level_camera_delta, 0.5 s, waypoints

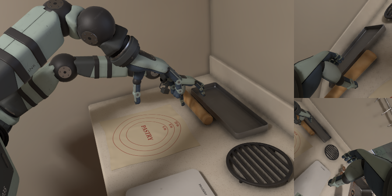R -20 296 543, 0 100 0, 97 0 25, 73, tips 13 -3 105, 18 81 106, 3 83 105, -10 83 102. L 103 533 918, 24 97 5, -94 24 -24, 73, tips 13 4 105, 18 -82 106, 3 -82 105, -10 -82 102. Base. Camera 609, -7 48 87, 99 13 0

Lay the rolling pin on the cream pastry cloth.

R500500501500500500460t500521500i500479500m500479500r500479500 L502537551500501500489t500494500i500503500m500505500r500506500 B500500500
